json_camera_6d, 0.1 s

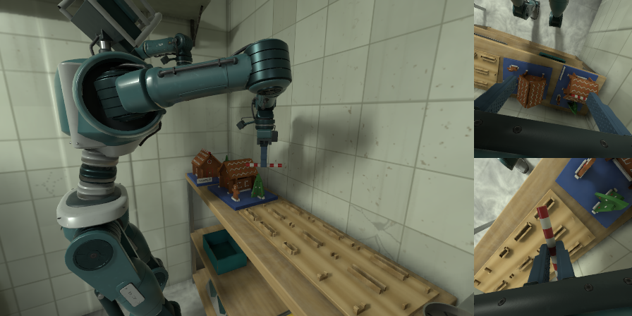R 94 18 748, 1 98 21, 12 -21 97, 11. L -219 -265 910, 0 98 22, -51 -19 84, 110. Base. Camera 385, 0 -98 -22
{"right": {"position": [0.094, 0.018, 0.748], "rotation": [-0.992, -0.021, 0.121, 0.123, -0.212, 0.970], "gripper": 0.011}, "left": {"position": [-0.219, -0.265, 0.910], "rotation": [-0.863, 0.110, -0.493, -0.505, -0.187, 0.842], "gripper": 0.110}, "base": [0.000, 0.000, 0.000]}

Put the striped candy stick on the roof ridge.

{"right": {"position": [0.077, 0.007, 0.798], "rotation": [-1.000, 0.004, -0.003, -0.004, -0.221, 0.975], "gripper": 0.000}, "left": {"position": [-0.219, -0.265, 0.910], "rotation": [-0.863, 0.110, -0.493, -0.505, -0.186, 0.843], "gripper": 0.110}, "base": [0.000, 0.000, 0.000]}
